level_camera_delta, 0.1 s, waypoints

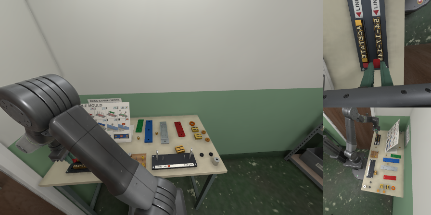R -499 596 364, 0 100 1, 6 1 -100, 13. Base. Camera 678, 0 56 83, 100 0 0

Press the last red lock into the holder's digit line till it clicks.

R479516491499499500488 B500500500
